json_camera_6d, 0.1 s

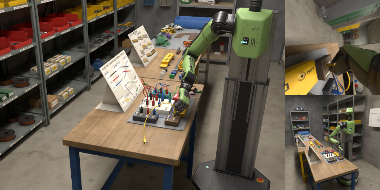R 182 98 1833, -62 77 17, 21 37 -91, 0, tips 16 40 123, 15 62 126, 7 45 63, -10 43 56. Base. Camera 1676, 1 -92 -40
{"arm": {"position": [0.182, 0.098, 1.833], "rotation": [0.759, 0.526, 0.385, 0.207, 0.367, -0.907], "gripper": 0.000, "thumb": [0.016, 0.040, 0.123], "index": [0.015, 0.062, 0.126], "middle": [0.007, 0.045, 0.063], "ring": [-0.010, 0.043, 0.056]}, "base": [0.000, 0.000, 0.000]}

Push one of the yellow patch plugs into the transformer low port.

{"arm": {"position": [0.181, 0.102, 1.839], "rotation": [0.761, 0.522, 0.384, 0.198, 0.378, -0.905], "gripper": 0.000, "thumb": [0.020, 0.066, 0.111], "index": [0.022, 0.030, 0.110], "middle": [0.007, 0.045, 0.063], "ring": [-0.010, 0.042, 0.056]}, "base": [0.000, 0.000, 0.000]}
